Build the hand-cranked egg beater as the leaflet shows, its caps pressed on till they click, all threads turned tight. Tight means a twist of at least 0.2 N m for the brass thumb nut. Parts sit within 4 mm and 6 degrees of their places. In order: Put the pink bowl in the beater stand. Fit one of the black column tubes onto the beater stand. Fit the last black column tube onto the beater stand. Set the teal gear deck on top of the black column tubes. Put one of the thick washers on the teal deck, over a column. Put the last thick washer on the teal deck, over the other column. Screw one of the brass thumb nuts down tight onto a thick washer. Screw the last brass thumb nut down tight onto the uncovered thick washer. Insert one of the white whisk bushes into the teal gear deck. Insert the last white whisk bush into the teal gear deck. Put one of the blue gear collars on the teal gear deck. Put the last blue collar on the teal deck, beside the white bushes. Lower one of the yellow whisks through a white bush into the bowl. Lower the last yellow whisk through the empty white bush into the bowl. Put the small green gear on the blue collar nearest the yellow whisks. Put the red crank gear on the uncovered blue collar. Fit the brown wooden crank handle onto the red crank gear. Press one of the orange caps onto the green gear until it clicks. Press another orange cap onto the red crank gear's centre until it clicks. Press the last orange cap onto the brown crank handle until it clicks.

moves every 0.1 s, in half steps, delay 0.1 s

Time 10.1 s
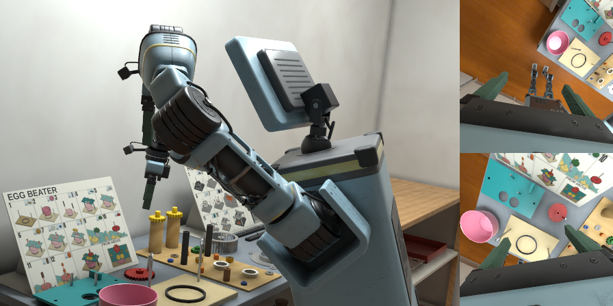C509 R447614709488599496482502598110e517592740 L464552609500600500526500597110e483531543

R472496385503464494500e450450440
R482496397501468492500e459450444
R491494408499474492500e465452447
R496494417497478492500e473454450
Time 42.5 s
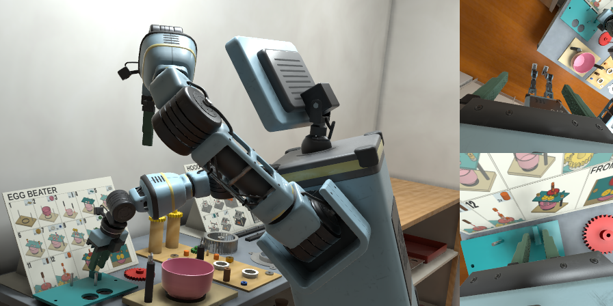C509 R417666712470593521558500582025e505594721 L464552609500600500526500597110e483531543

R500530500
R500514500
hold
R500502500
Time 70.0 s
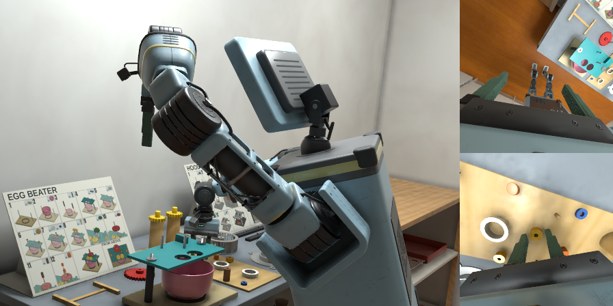C509 R491672774501600500400501509035e560585766 L464552609500600500526500597110e483531543

R500512498
hold
hold
R500500502500500500465
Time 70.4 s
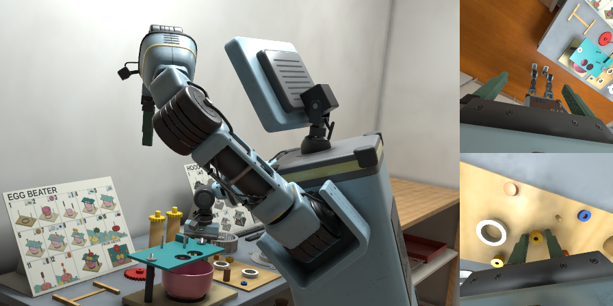C509 R491674774500600500400500509035e560585766 L464552609500600500526500597110e483531543

hold
R500500500
hold
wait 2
R500474498
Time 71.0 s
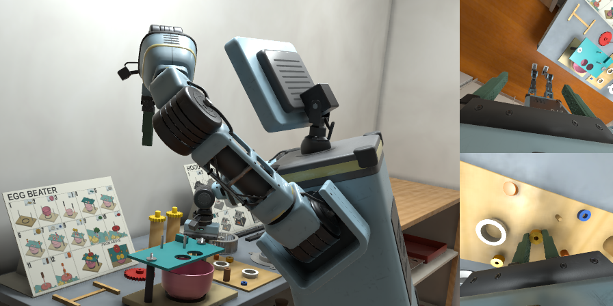C509 R491674774500600500400500509024e560585766 L464552609500600500526500597110e483531543

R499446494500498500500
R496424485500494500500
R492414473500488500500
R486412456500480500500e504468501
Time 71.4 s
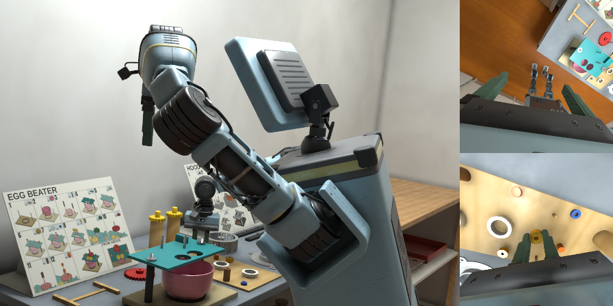C509 R491661771500600500400500506024e564581767 L464552609500600500526500597110e483531543

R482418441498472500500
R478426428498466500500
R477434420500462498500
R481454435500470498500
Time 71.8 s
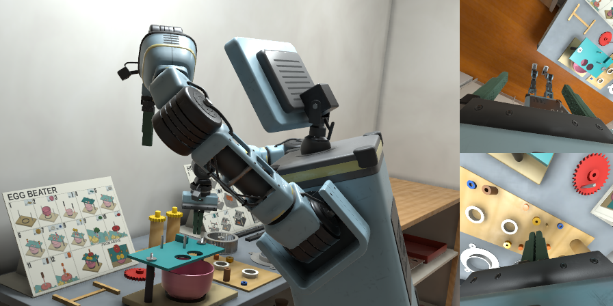C509 R486642755500600500402500479000e561575766 L464552609500600500526500597110e483531543

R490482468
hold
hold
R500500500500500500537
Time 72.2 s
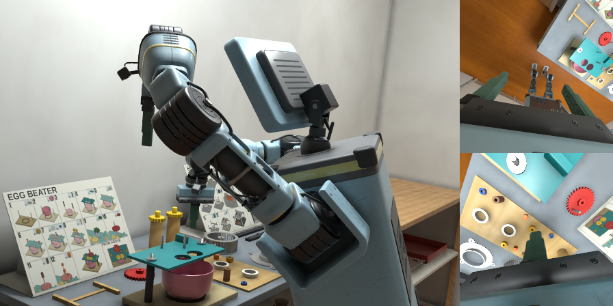C509 R484639751500600500404500474000e559574766 L464552609500600500526500597110e483531543

hold
hold
hold
hold
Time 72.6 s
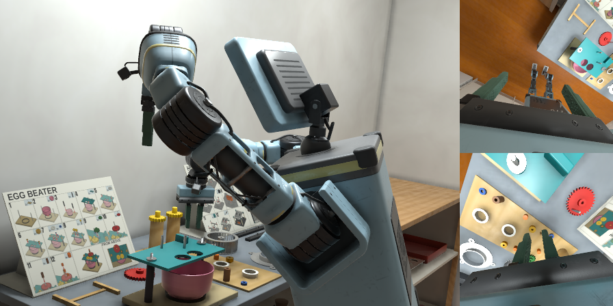C509 R484639751501600500404500474037e559574766 L464552609500600500526500597110e483531543

hold
hold
hold
R503514510
R507530523
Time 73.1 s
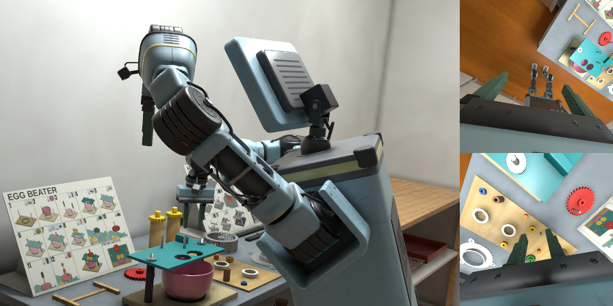C509 R484640752500600500404500474037e559575766 L464552609500600500526500597110e483531543

R509554534
R511574538
R511580538500502500500
R507574533500502502500
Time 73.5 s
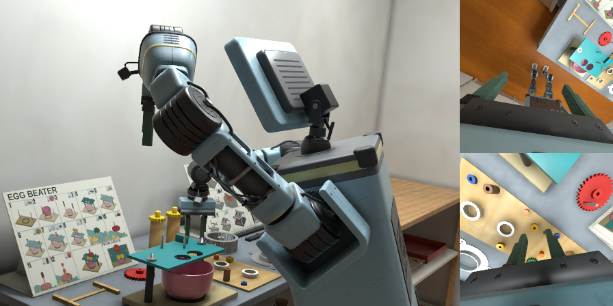C509 R487655760501600500403501474037e560580766 L464552609500600500526500597110e483531543

R505560521e496514499
R503542510
R500522502
R502510500
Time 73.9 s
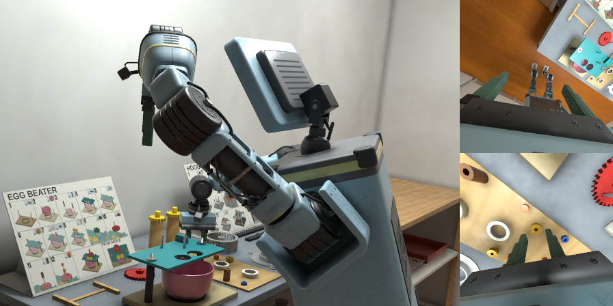C509 R487665763500600500403500475037e559583766 L464552609500600500526500597110e483531543

R500504500
hold
hold
hold
R500516500
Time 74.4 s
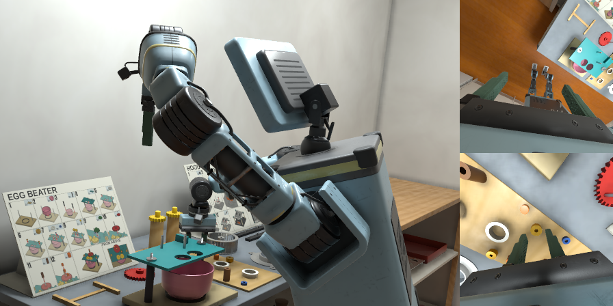C509 R487665763500600500403500475037e559583766 L464552609500600500526500597110e483531543

R500532502
R500536502
R500528500
R500520498
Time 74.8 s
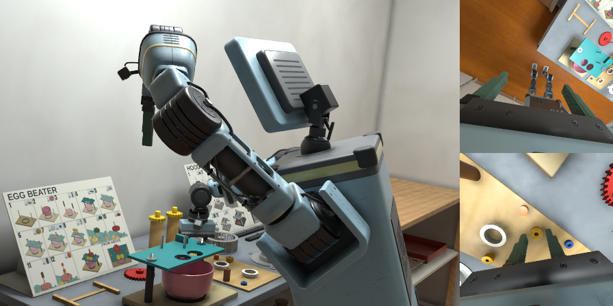C509 R487672763500600500403500475037e557586766 L464552609500600500526500597110e483531543

R500510500
R500504500
hold
hold
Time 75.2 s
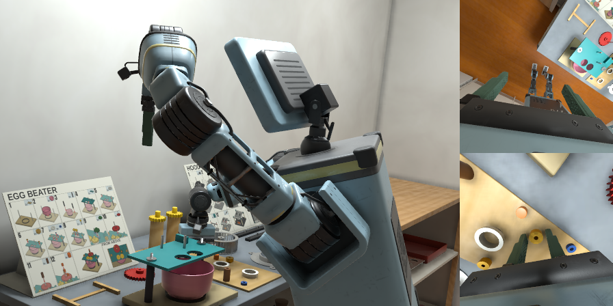C509 R487673763500600500403500475037e557586766 L464552609500600500526500597110e483531543

R500500500500500500463
hold
hold
hold
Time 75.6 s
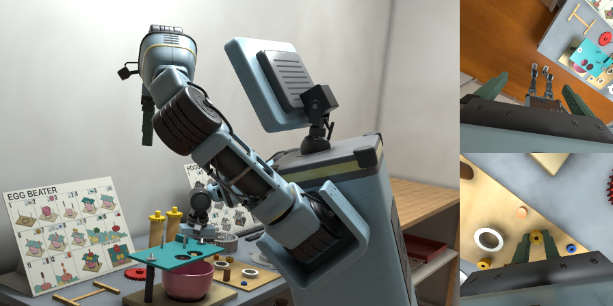C509 R487674763500600500403500475025e557586766 L464552609500600500526500597110e483531543

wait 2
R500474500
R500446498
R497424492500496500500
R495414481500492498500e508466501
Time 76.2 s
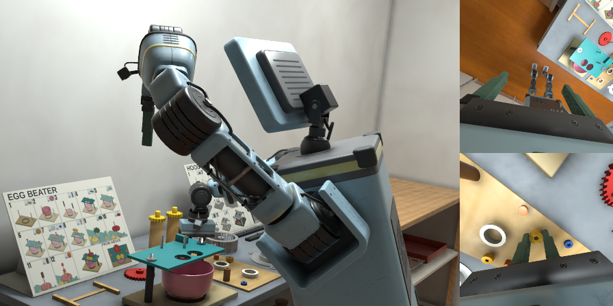C509 R487666763500600500403500474025e560583766 L464552609500600500526500597110e483531543

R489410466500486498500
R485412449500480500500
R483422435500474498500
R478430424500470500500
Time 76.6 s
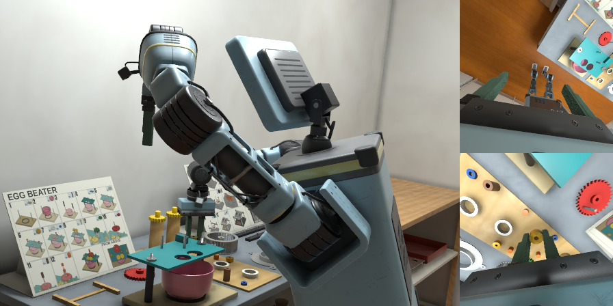C509 R485646754500600500407500462016e558576766 L464552609500600500526500597110e483531543

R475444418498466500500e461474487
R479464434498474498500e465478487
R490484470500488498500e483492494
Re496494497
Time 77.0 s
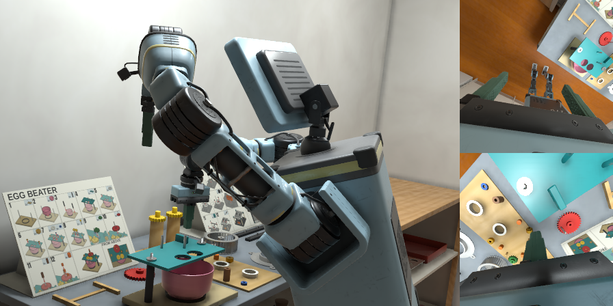C509 R480635739501600500417501444000e552572763 L464552609500600500526500597110e483531543

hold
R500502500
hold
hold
